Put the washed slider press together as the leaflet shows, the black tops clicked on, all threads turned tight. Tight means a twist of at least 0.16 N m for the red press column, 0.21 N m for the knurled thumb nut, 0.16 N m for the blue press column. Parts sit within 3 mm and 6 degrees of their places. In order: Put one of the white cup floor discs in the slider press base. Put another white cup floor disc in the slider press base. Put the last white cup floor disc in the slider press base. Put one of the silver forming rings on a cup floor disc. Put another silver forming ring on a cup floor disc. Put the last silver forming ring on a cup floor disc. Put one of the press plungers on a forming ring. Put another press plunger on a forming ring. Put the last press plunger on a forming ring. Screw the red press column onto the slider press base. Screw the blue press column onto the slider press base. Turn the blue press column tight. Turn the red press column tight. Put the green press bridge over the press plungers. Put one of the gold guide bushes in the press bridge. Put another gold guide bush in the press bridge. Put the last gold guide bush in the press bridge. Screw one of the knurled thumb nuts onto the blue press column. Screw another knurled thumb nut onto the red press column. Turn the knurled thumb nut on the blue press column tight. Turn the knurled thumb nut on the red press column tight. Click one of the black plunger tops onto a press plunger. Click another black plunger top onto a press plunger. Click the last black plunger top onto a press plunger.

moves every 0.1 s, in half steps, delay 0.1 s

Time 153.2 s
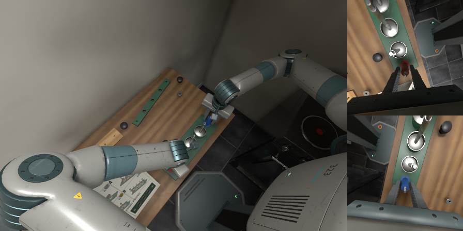C565 R563701340500600500412500548035e638634379 L516701282501600500569499428035e454583253

R501498497500348500500 L499500498501348502500
R502498499500348500500e484456521 L501498497500346500500
R502498499500346500500 L501498497500346500500
R502498499500346500500 L501498497500346500500e490560459
R501498497498346501500 L501500497500346500500
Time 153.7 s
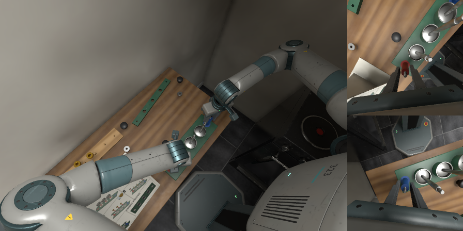C565 R563701340500600500412500452035e635626383 L516701282500600500598500520035e449596244

R501498497498346501500e484458516 L501500497500346500500
R502498499498346501500 L501500497500346500500
R502498499500348500500 L501500497500348500500
R502498499500348500500 L501500497501346502500e501556467
R501498497500348500500 L501498497501346502500
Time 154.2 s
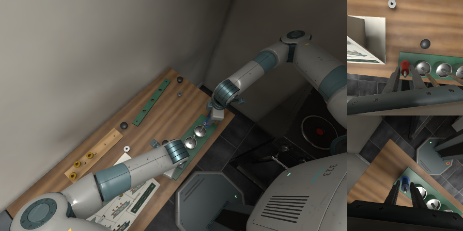C565 R563701340500600500496500400035e633619386 L516701282500600500533500594035e449608236

R499498498500346500500e477458512 L501498497501346502500
R501498497500346500500 L501498497500348500500
R501498497500346500500 L501500497500348500500
R501498497500346500500e476456510 L502500499500348500500e512556470
R501498497500346500500 L502500499501346502500
